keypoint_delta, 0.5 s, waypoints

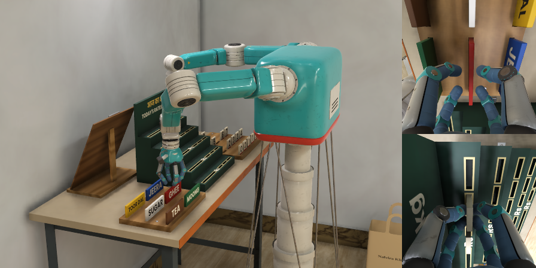R -115 616 2340, 0 100 1, 40 1 -92, 10, tips 0 -11 124, 13 0 124, 0 13 123, -11 0 123. L -111 749 1905, 0 100 0, -92 0 -39, 33, tips 0 23 123, 23 0 123, 0 -23 123, -23 0 123. Base. Camera 1618, 0 29 96, 100 1 0

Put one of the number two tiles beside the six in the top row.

R500501500489499525511499476t500485499i513500498m500515499r486500499 L500500500496500498504500502t500500500i501500499m500499499r500500499 B500500500
